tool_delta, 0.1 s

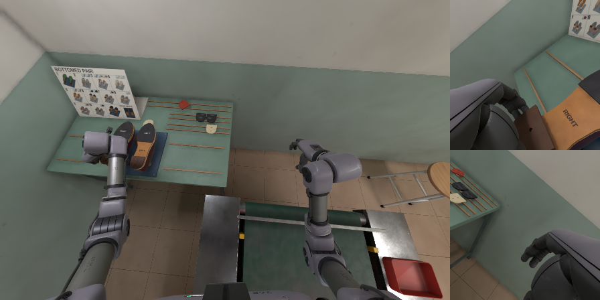R 299 595 223, 0 100 0, -4 0 100, 71, tips 15 4 125, 24 89 125, 5 89 125, -11 40 66, -27 38 59. L -578 688 260, -1 100 0, 100 1 -3, 61, tips 15 -8 124, 24 -84 125, 5 -84 125, -12 -42 56, -28 -40 50. Base. Camera 1652, 0 92 39, 100 0 0

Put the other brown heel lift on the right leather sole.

R500500500t500500500i500500500m500500500r500500500l500500500 L499498508499499500485t502475497i499513499m500513498r500500500l500501501 B500500500
